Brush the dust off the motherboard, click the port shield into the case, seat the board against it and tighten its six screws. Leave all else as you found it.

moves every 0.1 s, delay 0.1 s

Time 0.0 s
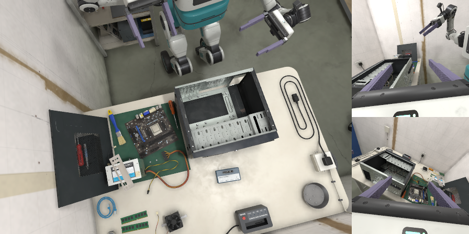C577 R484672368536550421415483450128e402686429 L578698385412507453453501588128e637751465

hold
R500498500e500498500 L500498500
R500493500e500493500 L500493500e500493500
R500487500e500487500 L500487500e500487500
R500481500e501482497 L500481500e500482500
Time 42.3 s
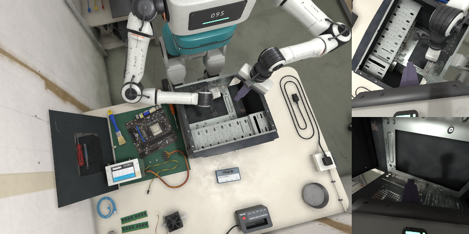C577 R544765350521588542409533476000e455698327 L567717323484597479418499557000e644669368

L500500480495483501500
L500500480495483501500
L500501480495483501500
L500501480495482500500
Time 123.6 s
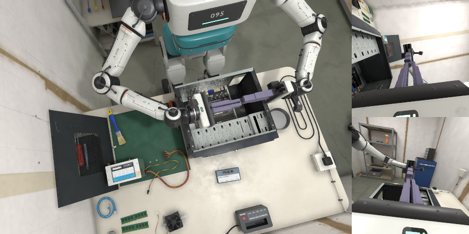C577 R562690313596514525525500403005e431686331 L568689316404488475512401503013e653697405

R481503498497497502500 L528510503500503489500
R476507500494493504500 L520511499500504485500
R482513506491489506500 L518511498500504483500
R490518509490487507500 L519512499500504482500
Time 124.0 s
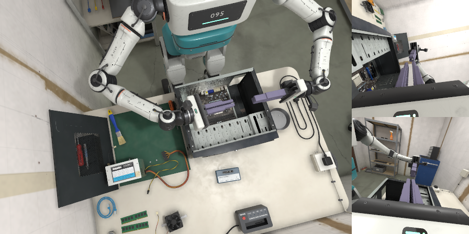C577 R553694314591524535537492408005e429684332 L579694316403511480488401504013e657689404

R492519510489487507500 L519512499500504482500
R491519510489487507500 L519512498500504483500
R490519510489487508500 L519511498499504483500
R491519509489487508500 L519511497500504482500
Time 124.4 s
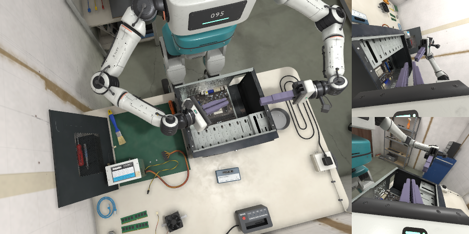C577 R550702318581537545554484417005e432682329 L587699316407533485466406505013e659682400

R491518509489487507500e510490490 L519512497500504482500
R490519509489487507500 L520511498500504483500
R490519509489487508500 L521511498500504483500
R490519508489487508500 L521511498500504482500
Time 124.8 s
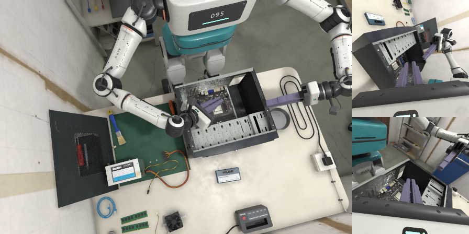C577 R545710322566554552571478433005e436679325 L596704315418556491443418508013e659677395

R489518507489487508500 L521511498500504482500
R489518508490487507500 L521510497499504483500
R490518508490487507500 L521510497499504483500
R490518508489487507500 L521510498500504482500
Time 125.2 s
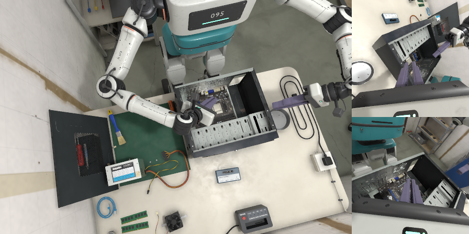C577 R540719326547570554586477455005e441676322 L606709313437578495422438513013e658672390

R489518507489487508500 L522509498500504482500
R489518506489487508500 L523509497500504483500
R490518506489487507500 L522509497500503483500
R490518506489487507500 L522509497500503482500
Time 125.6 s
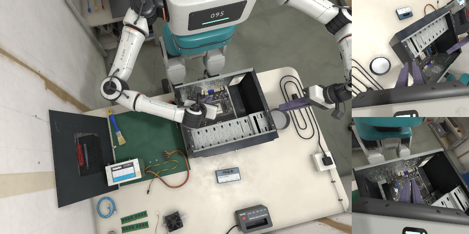C577 R536726328530582549595481474005e445674320 L615712313457590498411458517013e657668386

R489518506489487507500 L523509497499504482500
R489517505489487507500 L523508497499504483500
R490517505489487507500 L523508498500504483500
R490517505489487508500 L521510497500504483500
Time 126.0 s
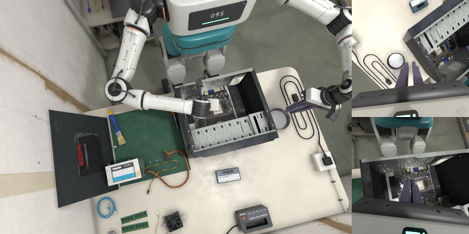C577 R531734331512591539599489497005e449673318 L625716311482598500404482522013e655665383

R490517505489487508500 L519514497500503485500
R490516504490487507500 L515523498500502489500e499502499
R490516504490487507500 L509535499500502493500e500506502
R489520506490489506500 L504544500e499513502
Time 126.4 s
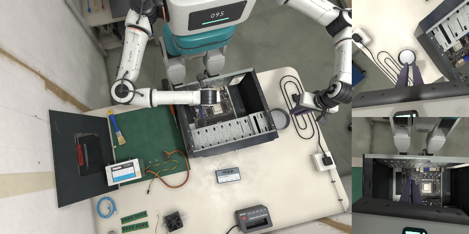C577 R527741332495597524598501517005e455672317 L632726311499600500403499526013e655666382

R489527510493492505500 L501548500
R490526510496495503500 L500550500
R494517507 L500551500
R497508503 L500551500
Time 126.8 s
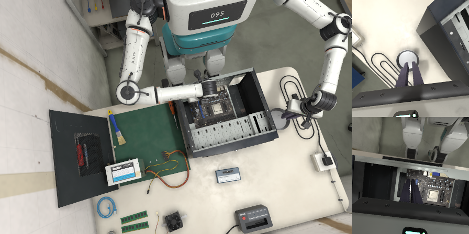C577 R523751336488598516596507525005e456676317 L632748311500600501404500526013e653674382

L500551500
L500541500
L500523500
L500509500
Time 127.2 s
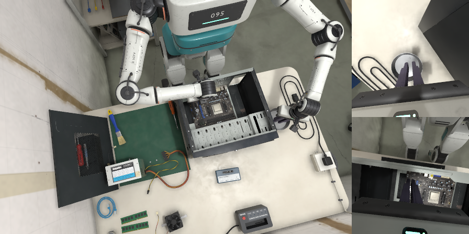C577 R523752336489598516596507525005e456676317 L632766311500600501404500526013e650681381

hold
hold
hold
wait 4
R497510504 L499508496
